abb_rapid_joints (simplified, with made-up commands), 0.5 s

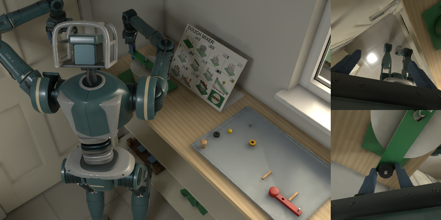R joints 92 8 -85 54 -92 95 138, 584 -53 981, 1 1 -100, -100 3 -1, 43. L joints 151 47 -119 108 132 -97 53, 357 218 1177, 0 0 -100, 0 -100 0, 110. Torso joints 370. Base. Camera -1006 -391 2203, 68 7 -73, 9 -100 -1
T_ROB_R: MoveAbsJ [92.3,8.5,-84.9,54.3,-91.7,94.9,137.6], v10, fine, tool0;
T_ROB_R: g_MoveTo 42.7;
T_ROB_L: MoveAbsJ [150.9,47.5,-119.2,108.4,131.9,-97.0,53.0], v10, fine, tool0;
T_ROB_L: g_MoveTo 110.0;
Set_torso [370.1];
Set_base [0.0,0.0,0.0];

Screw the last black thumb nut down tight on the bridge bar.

T_ROB_R: MoveAbsJ [95.9,20.6,-82.0,71.3,-88.0,100.5,126.0], v200, fine, tool0;
